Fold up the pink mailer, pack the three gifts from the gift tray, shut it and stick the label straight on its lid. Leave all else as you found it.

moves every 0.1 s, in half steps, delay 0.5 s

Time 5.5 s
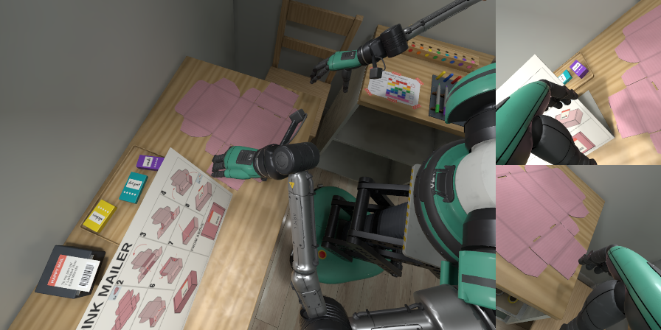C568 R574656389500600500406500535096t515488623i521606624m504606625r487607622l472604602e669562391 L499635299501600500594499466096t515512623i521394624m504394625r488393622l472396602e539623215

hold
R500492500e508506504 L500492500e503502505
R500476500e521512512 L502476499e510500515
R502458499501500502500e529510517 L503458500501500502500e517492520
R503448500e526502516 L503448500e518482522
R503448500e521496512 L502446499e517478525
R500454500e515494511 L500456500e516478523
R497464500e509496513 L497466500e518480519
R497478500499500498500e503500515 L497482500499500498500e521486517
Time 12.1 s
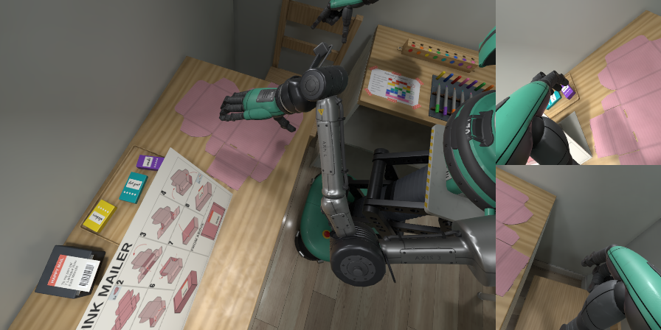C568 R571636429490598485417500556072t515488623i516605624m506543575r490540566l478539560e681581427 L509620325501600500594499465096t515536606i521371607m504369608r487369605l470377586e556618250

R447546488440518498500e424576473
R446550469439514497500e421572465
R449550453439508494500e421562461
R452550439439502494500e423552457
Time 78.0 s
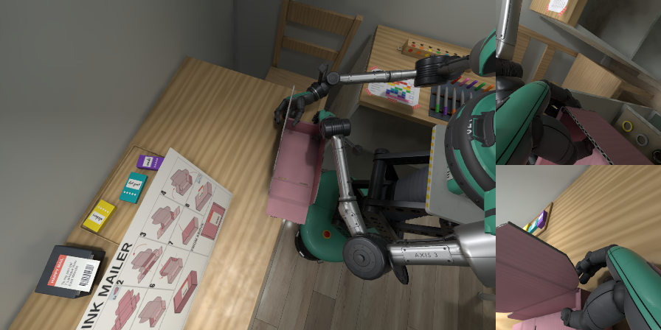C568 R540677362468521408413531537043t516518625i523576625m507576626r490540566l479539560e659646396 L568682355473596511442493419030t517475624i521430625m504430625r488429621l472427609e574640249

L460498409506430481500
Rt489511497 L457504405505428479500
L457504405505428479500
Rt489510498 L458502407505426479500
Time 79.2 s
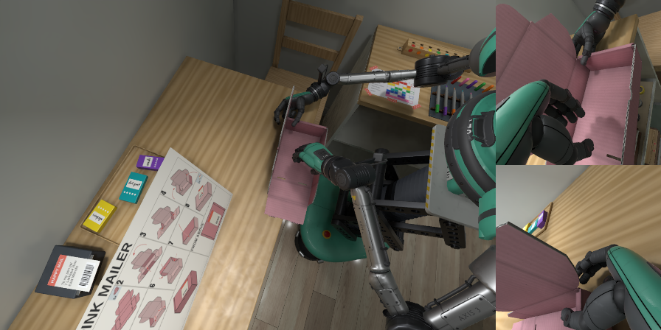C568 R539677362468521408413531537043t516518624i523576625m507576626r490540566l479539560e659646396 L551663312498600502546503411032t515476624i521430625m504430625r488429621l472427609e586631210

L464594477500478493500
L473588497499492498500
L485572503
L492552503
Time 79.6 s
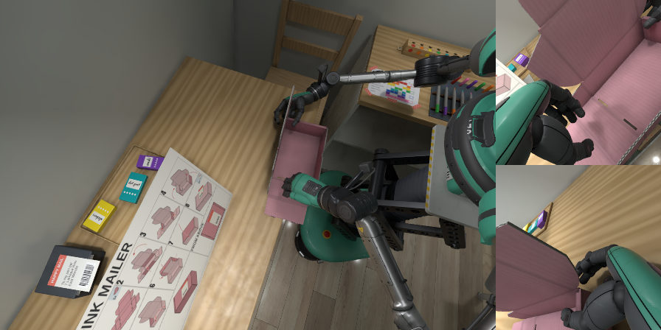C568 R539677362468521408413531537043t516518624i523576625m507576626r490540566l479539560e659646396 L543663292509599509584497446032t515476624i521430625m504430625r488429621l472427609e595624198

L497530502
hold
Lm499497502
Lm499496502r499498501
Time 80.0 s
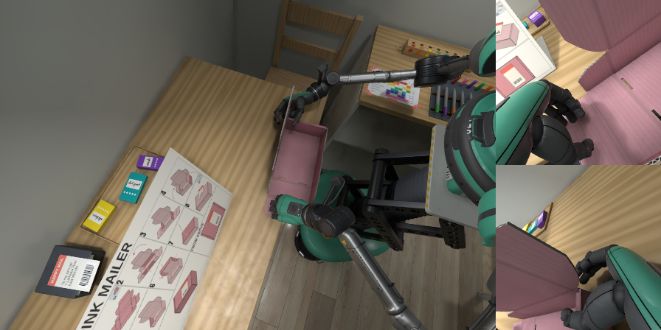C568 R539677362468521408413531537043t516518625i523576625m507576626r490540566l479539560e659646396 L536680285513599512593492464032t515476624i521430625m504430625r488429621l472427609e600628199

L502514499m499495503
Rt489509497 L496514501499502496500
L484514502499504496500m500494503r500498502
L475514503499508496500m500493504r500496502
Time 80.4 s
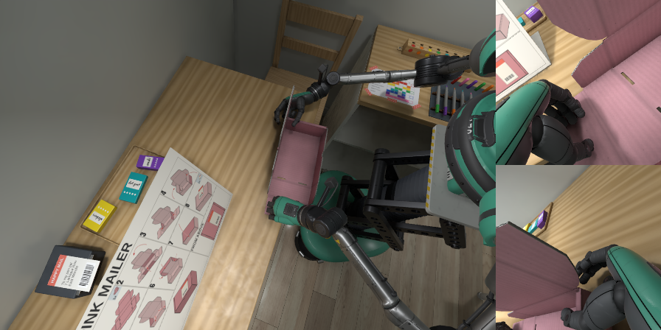C568 R540677362468521408413531537043t516518625i523576625m507576626r490540566l479539560e659646395 L535686285511599512593494464030t515476624i521430625m504432623r488430621l472427609e601631201

Rt489508498 L473512504499508496500m500491504
L480512502500506497500m500489504r499493502
Rt489507498 Li500498501m499487505r499492502
Lr499491502
Rt489507498 Li500499500m499486505r499491502
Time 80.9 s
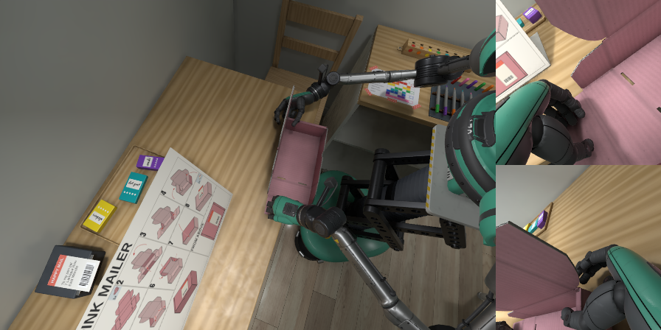C568 R540677362468521408413531538042t516519624i523576625m507576626r490540566l479539560e659646395 L534686286511599511593494463029t515477624i521431625m504434623r488432621l472427609e600631202

R497512502 L496514501m499485505r500492502
R499498508 Lm500484504r500492502
R500478517502498503500 Lm500483504
R504474544t491505499 Lm500483504
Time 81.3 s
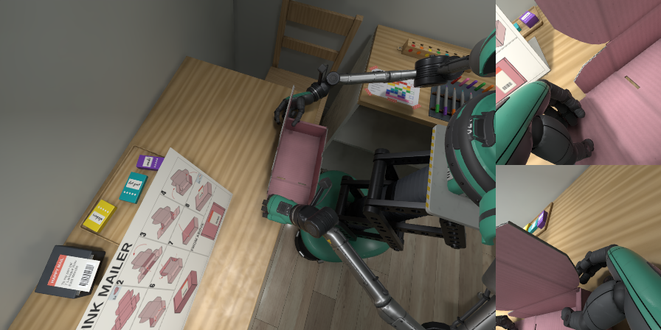C568 R540677362468521408413531538042t516519624i523576625m507576626r490540566l479539560e659646395 L531686286512599511591494459029t515477624i521430625m504435624r488433621l472427609e598631203

R510482576 Lm499484504
R522492597501496502500t498500500 Lm499484504r499494501
R535490601506488501500t504497501 Lm499483504
R556480568517472503500t508494501 Lr499495501
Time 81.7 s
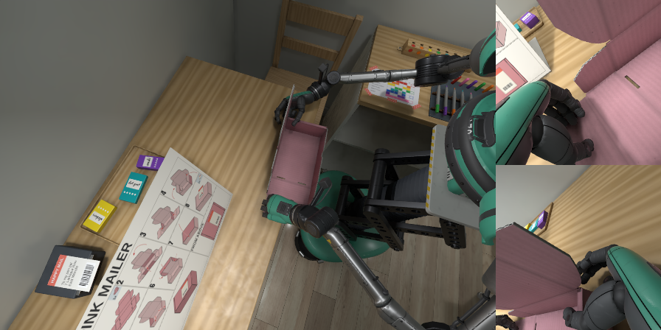C568 R540676363468521408413531537040t512521623i523576625m507576626r490540566l479539560e659646396 L530685286511599511591494459031t515477624i521429625m504432625r488429622l472427609e597631203

R578468520529454506500t508494501
R587466487536444506500e528452549 Lr499496501
R584466477537440508500e521450547 Lm500483504
R566472472537440511500 Lm500483504r499497501
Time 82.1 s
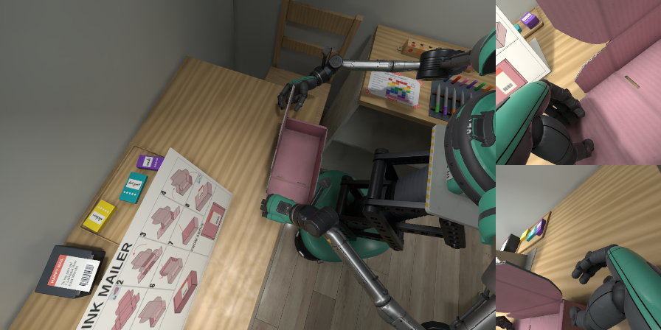C568 R544673379470522407411529536037t505524623i523576625m507576626r490540566l479539560e662643400 L530685286511599511591494459031t515477624i521429625m504431625r488428622l472427609e597631203

R543480467538440515500t501500500
R518486460537442521500 Lm500483504r500498501
R500492456537444525500
R491494453536444526500 Lr500499501
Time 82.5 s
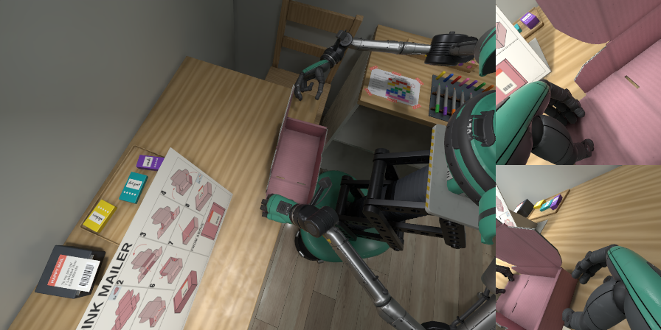C568 R562667383499541409403521510043t514518624i523576625m507576626r490540566l479539560e667635409 L530685286511599511591494459032t515477624i521429625m504430625r487427622l472427609e598631203

R489496454534444527500 Lm499482504
R488496455535446529500 Lr499499500
R488498452535446529500 Lm499483505
R490498451534446527500
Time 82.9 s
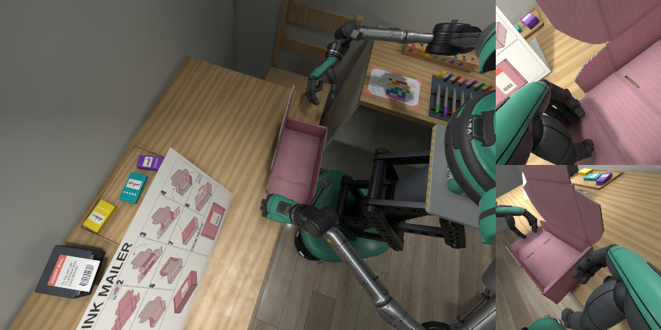C568 R571663377527565429404511473043t515518624i523576625m507576626r490540566l479539560e665630414 L530685286511599511591494459032t515477624i521429625m504430625r487427622l472427609e598631203

R491498453532446528500 Lr500499500
R492498454534446530500 Lr500501500
R492498454535446529500 Lr501501500
R493500456533450526500 Lr501502500
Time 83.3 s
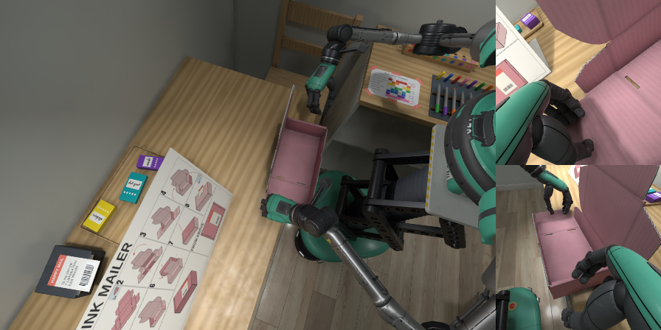C568 R570663368534586463422504438043t515518624i523576625m507576626r490540566l479539560e654630414 L530685286511599511591494459032t515477624i521429625m504429625r487428622l472427609e597631203

R494500460529454524500 Lm499482505
R496500473519468516500
hold
R497502500501498502500
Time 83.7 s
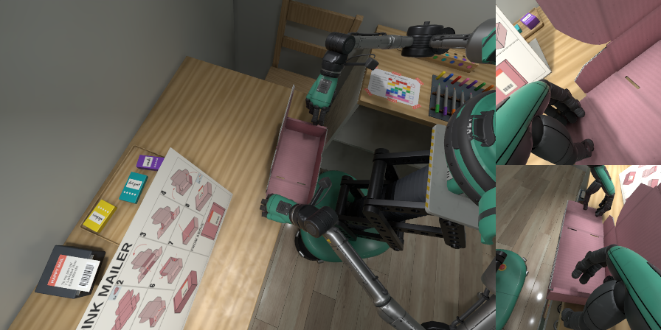C568 R568663360522597499451510413043t515518624i523576625m507576626r490540566l479539560e643630411 L530685286511599511591495459032t515477624i521429625m504430625r487427622l472427609e597631203

hold
hold
Rt500498501i500503501m500501500
Rt500491502i500511502m499507501r500499506l500500502
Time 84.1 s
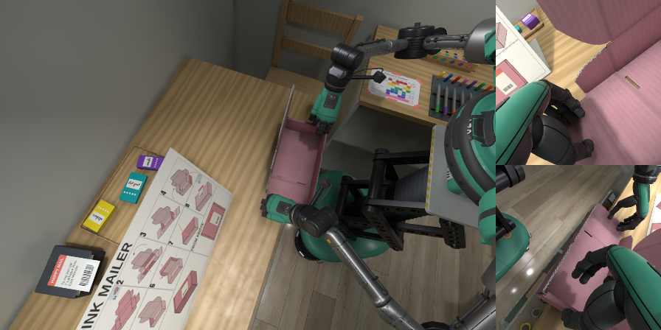C568 R567663354506598521475521406043t515518624i523576625m507576626r490540566l479539560e635629409 L530685286511599511591495459032t515477624i521429625m504430625r488429622l472427609e597631203

Rt500481501i499518501m499517501r499505532l502498517
Rt500475499i498524499m498524500r496534553l498515542
Rt500479497i498516498m498523498r498557547l494548544
Ri498511498r499555523l490563525
Rr499536503l495545504
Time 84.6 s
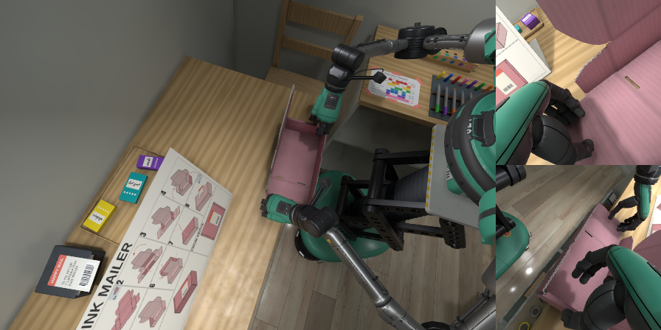C568 R567663354505598521475521406046t515516624i523578626m507577626r490540566l479539560e635629409 L530685286511599511591495459032t515477624i521429625m504430625r488429622l472427609e597631203

Rm500502500r500517498l499523493
Rl501509495
Lm500482505
hold
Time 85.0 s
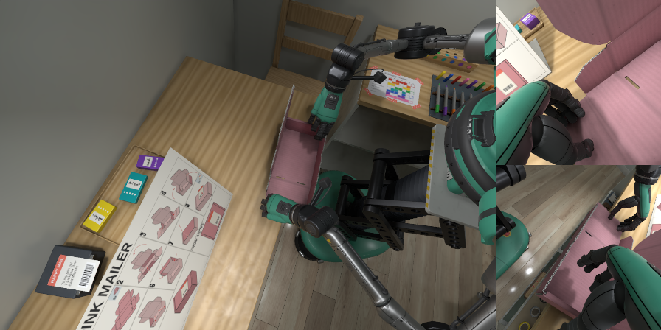C568 R567663354505598521475521406096t515491624i522602625m504603626r488581623l475567608e635629409 L530685286511599511591495459032t515477624i521429625m504430625r488429622l472427609e597631203

Rr500501500l499504498
hold
hold
Lm499481504
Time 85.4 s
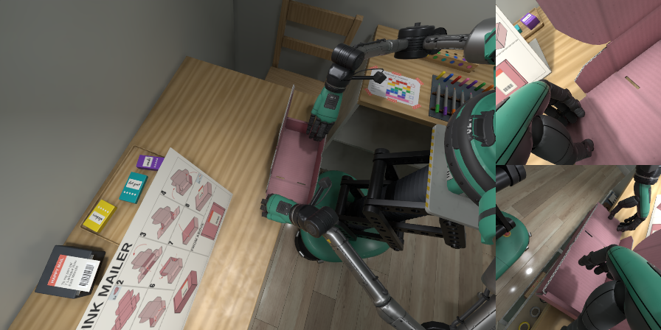C568 R567663354505598521475521406096t515488623i521604625m504607625r487606621l473601604e635629409 L530685286511599511591495459032t515477624i521429625m504430625r488429622l472427609e597631203

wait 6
R487524502499502498500t500508502i500495501m500495500r500495500l500497502
R478548503i500495501
R472566505499504498500t500507501i500497500m500495500r500495500l500497502
R469568505500504500500m500495500r500495500l501496502
R473562504
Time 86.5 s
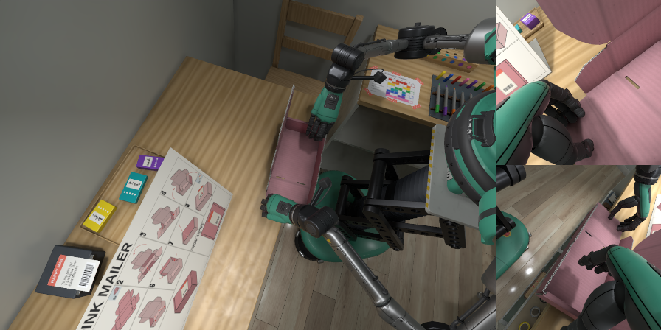C568 R567663354505598521475521406096t515488623i521604625m504607625r487607621l472604602e635629409 L530685286511599511591495459032t515477624i521429625m504430625r488429622l472427609e597631203

R480554502498502501500r500498500
R484544502t500505501i501506499
R488534504t500499500i501507498
R492520503t500499500i500503498
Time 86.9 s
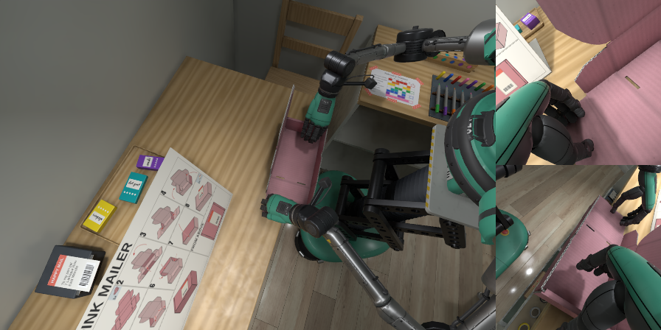C568 R563671354506598520474521406089t515495625i520595627m504602625r487602621l472601604e635631407 L530685286511599511591495459032t515477624i521429625m504430625r488429622l472427609e597631203

Ri500499499 Lm499481505
Ri500498500
hold
R497506502i500499500m499501501
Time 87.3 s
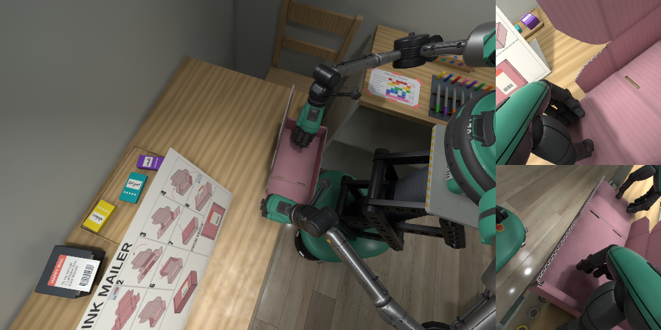C568 R559683355507598519472520406085t515497624i521596627m504598625r488598621l472598606e635634404 L530685286511599511591495459032t515477624i521429625m504430625r488429622l472427609e597631203

R497514502
R497522502
R497524502m499502501
Rm498504501
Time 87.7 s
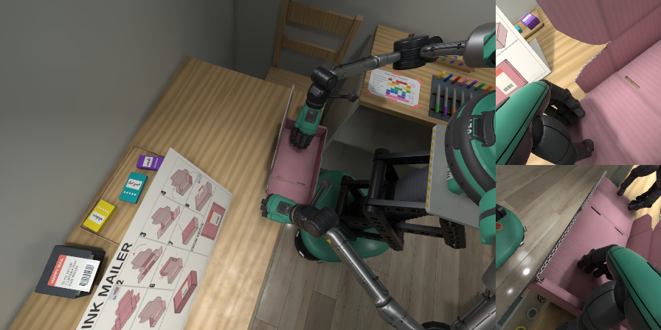C568 R559685355506598519472520406087t515496624i521599626m505597625r488598621l473598606e635634404 L530685286511599511591495459032t515477624i521429625m504429625r488429622l472427609e597631203

Lm499483504
Rm498505501
Rm498506501
Ri499502500m498507501 Lm499483503
Rm497507501 L497514500500500493500t500503500i500498500m499481503r500497500l500497500
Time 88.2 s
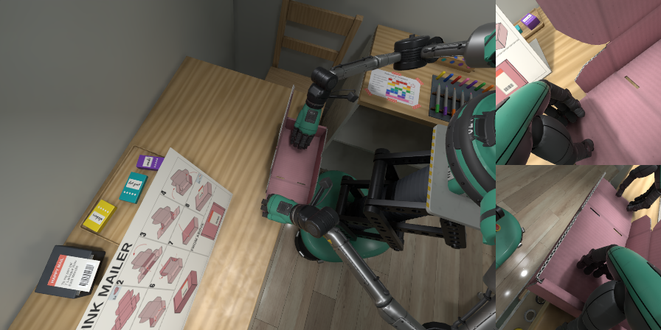C568 R559685355504598517472518406085t515496624i521597625m505595625r488598621l473598606e635635403 L530685286511599511591495459033t515477624i521429625m504428626r488429622l472427609e598631203

R498524504m497508501 L495488496504498492500t500509500i500492500m499474501r500492500l500491500
Rm497508501 L488460496509496489500t500514500i500487500m500467499r500487500l500488500
R500524503509502496500i499503499m497509501 L477456499520488473500t500517500i500483500r500485500l501487499
R501524504m497509501 L470466499529480458500t500518500i500482500m501496498r500483500l500487498
L468476500535476448500t500518500i500483500m501500500r500482499l500487496
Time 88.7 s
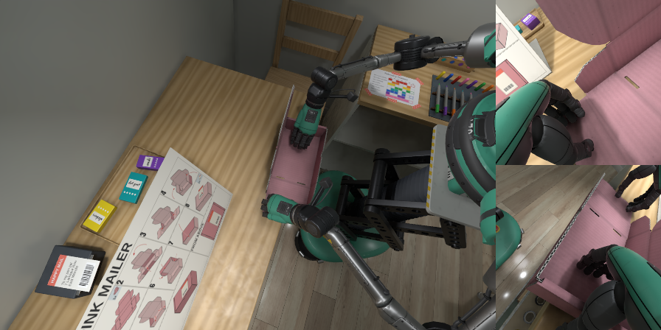C568 R559685355504599516472517405085t515496624i521597626m505595625r488598621l473598606e635635403 L530685286511599511591495459033t515477624i521429625m504428626r488429622l472427609e598631203

L472482505535476448500t500517498i500487499m500497500r500483499l500487495
Rm497509501 L485494528525482463500m500495500r500488499l500491496
Ri500501500 L502504548514490478500i500494499r500494500l499493496
Rm497510501 L523510550506496491500t500502500l499496498
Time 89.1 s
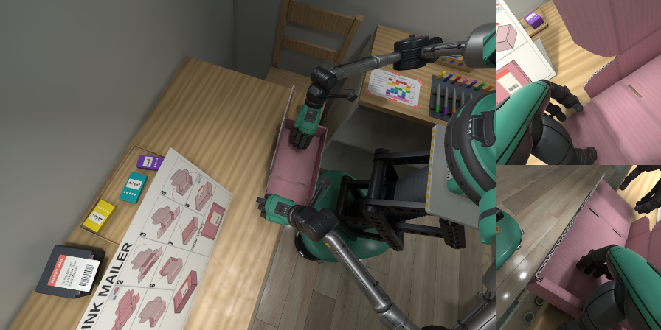C568 R558685355504599516472516405086t515496624i521597626m504596625r488598621l473598606e635635403 L529679286519596519592489463068t515490624i521416626m503397626r488416622l472415609e595629202

L538510539
Rm497511501 L551508520
Ri501500500 L562506505
L565504495501500502500
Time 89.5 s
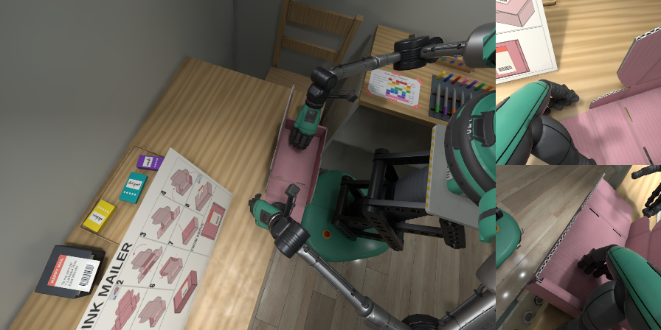C568 R558685355504599516472517405086t515496624i520599625m504596625r488598621l473598606e635635404 L525674289544578544590465472096t515510623i521398625m504395625r488395621l473400605e591632207

Ri501499500 L563504495503500505500i500502501
Rm497511502 L548514495506500523500
Rm497512502 L530524498512500541500i500503501
Ri501499501 L508526501514500547500i500503501
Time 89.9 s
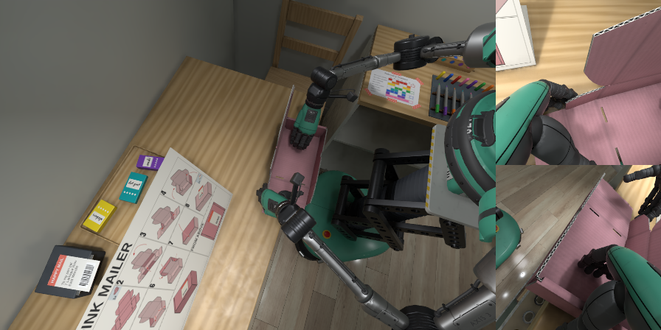C568 R558685355504599516472516405087t515496624i520599625m504597625r488598621l473598606e635635404 L533676297546575547589462473096t515512623i521394624m504393625r488393622l472396602e593634208

Ri500499500 L485522506512500541500
Rm497513501 L463514514507502524500
L453506516
Rm497513500 L464502511i500497499
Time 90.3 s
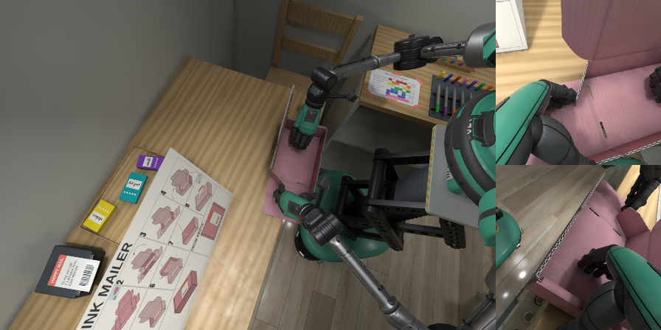C568 R558685355504599516472516405087t515496624i521599625m504597625r488598621l473598606e635635404 L546677296540578549592470473096t515512623i521392623m504393625r488393622l472396602e604631201

Rm497514500
Li500496499
hold
Rm497514500 Li501498499
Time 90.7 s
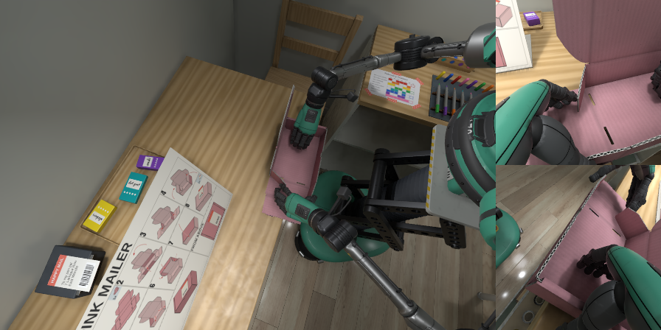C568 R558685355504599516472516405086t515496624i521597625m504597626r488598621l473598606e635635404 L544681298518581556596499471096t515513623i521398625m504393625r488393622l472396602e614633200

Lt500498501
Rm497515500 L494504502
L492504503
hold
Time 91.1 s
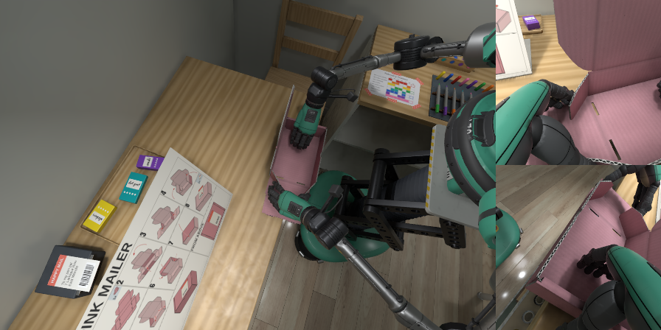C568 R558685355504599516472516405086t515496624i521597625m504597625r488598621l473598606e636635404 L540681299518581556596499471096t515513623i521395624m504393625r488393622l472396602e610634202

R501524502 Li500501501
hold
Rm496515499
Rm496516499 Li500502500
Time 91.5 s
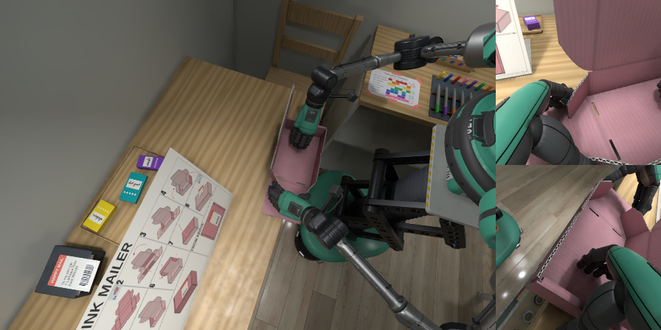C568 R558685355504599516472516405086t515496624i521597625m504597625r488598621l473598606e636635404 L540681299518581556596499471096t515513623i521393623m504393625r488393622l472396602e610634202

hold
Li500502500
Lt500495501i500506502m500503500r500502500l500501501
L499502513t500496501m500508500r500508500l500506503
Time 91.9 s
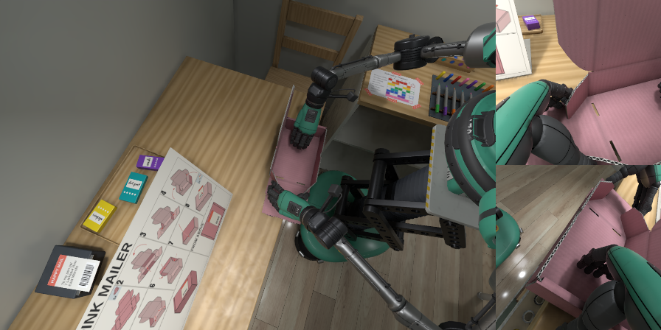C568 R558685355504599516472517405086t515496624i521597625m504597625r488598621l473598606e635635404 L539681299518581556596499471096t515512623i521393624m504393625r488393622l472396602e610635202

L502502528m500512500r500512500l501508504
Rm496516500 L507502537i500502501m500512500r500512500
L508500539t502481503i500508501m500500501r500503500l500502501
Rm496517500 L506500540t503464503i500518503m500501501
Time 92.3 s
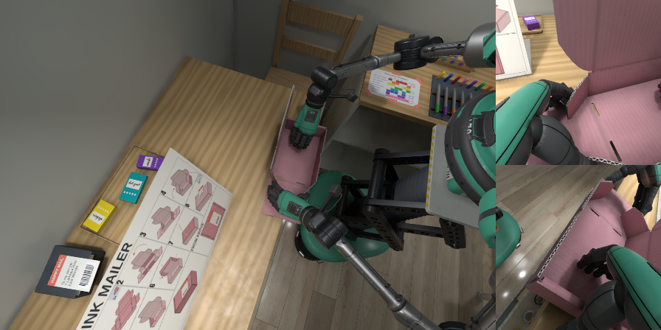C568 R558685355504599516472517405086t515496624i521597625m504597625r488598621l473598606e635635404 L539681299518581556596499471096t515512623i521394623m504393625r488393622l472396602e610635202

L507502541t504460499i501521501m500504500r500498500l500501500
L507502541t504469497r500501500
L509502540t503480494i500513498m500511499r500504500l500503501
Rm496517499 L507502537t502491496i500508498m500510499
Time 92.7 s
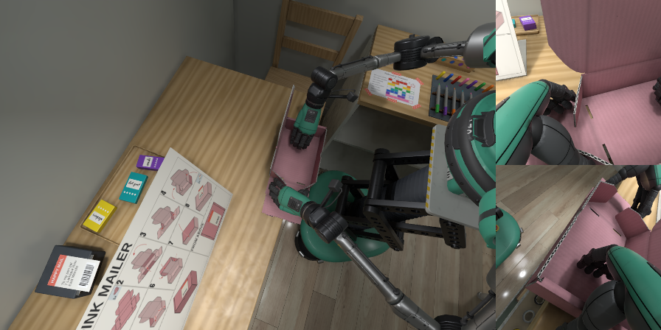C568 R558685355504599516472517405086t515496624i521597625m504597625r488598621l473598606e635635404 L540681303518581556596499471092t513509624i520399625m504405625r488405622l472403606e610638205

Rm496517499 L504500534t500505500i500500499m500505499
L503500522t499519503i501491500m501498500
L500502510500500500500t499525504i501487501m500494501
Lt500521502i500490500m500494501
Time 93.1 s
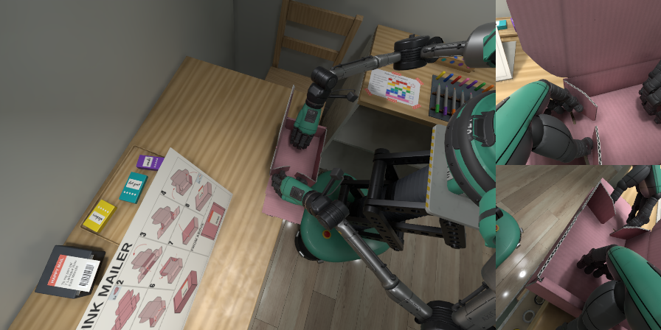C568 R558685355504599516472517405086t515496624i521597625m504597625r488598621l473598606e635635404 L542681311518581556596499471040t515470625i520421627m504409626r488405622l472405606e611643211

Rm496517499 Lt500514501i500494500
Lt500509500i500496500m500496500
Lt500507500i500497500
hold
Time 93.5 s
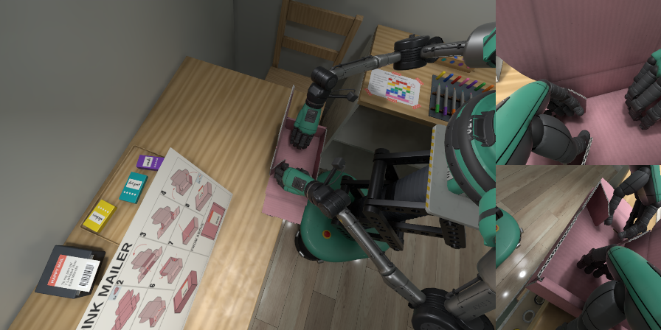C568 R558685355504599516472517405086t515496624i521597625m504597625r488598621l473598606e635635404 L544681318518581556596499471033t516468623i520424626m504417625r488408622l472407607e611646216

L496502498t500505500i500498500m500497500
hold
R501524502
Lt500503500
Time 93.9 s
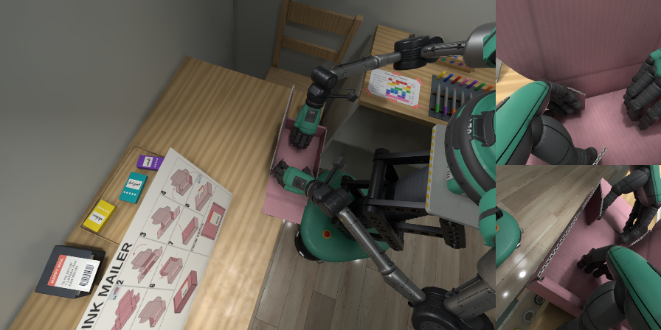C568 R558685355504599516472517405086t515496624i521597625m504598625r488598621l473598606e635635404 L544681318517581556596500471061t515489625i521413626m504413626r488408622l472407607e611646217

hold
L492502489t500504500i500498500m500497500r500499500l501501501
L485500462t500509500i500493500m500492500r500494500l500497499
L480500431502500499500t500515499i500489499m500486500r500488500l500492496
